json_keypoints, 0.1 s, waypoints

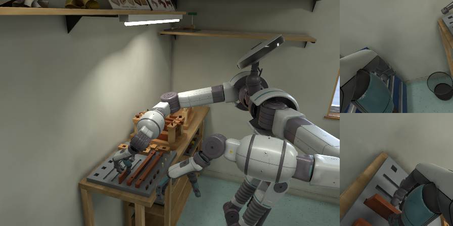R 761 74 77, -7 -20 -98, 94 -35 0, 16, tips 21 40 153, 30 76 155, 5 77 154. L 479 497 265, 0 0 -100, -100 0 0, 119, tips 22 14 152, 30 -130 154, 6 -130 154. Base. Camera 547 1305 920, -3 -93 -37, -100 2 2
{"right": {"points": [769.9, 98.3, 194.6, 744.5, 80.3, 77.4, 778.3, 67.6, 77.5], "thumb": [21.0, 39.6, 153.1], "index": [29.8, 75.7, 154.9], "middle": [5.4, 76.6, 154.4]}, "left": {"points": [478.9, 496.8, 385.3, 409.3, 496.8, 265.3, 548.3, 496.8, 265.2], "thumb": [21.5, 13.6, 151.9], "index": [29.9, -129.6, 153.6], "middle": [5.8, -130.2, 154.5]}, "base": [0.0, 0.0, 0.000]}

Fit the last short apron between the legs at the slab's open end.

{"right": {"points": [768.2, 95.1, 185.9, 750.9, 74.7, 68.5, 769.7, 68.0, 68.6], "thumb": [21.0, 45.1, 153.1], "index": [29.8, 70.3, 154.9], "middle": [5.4, 70.0, 154.3]}, "left": {"points": [479.2, 496.1, 385.6, 409.6, 496.2, 265.7, 548.6, 496.2, 265.5]}, "base": [-0.1, -0.1, 0.000]}
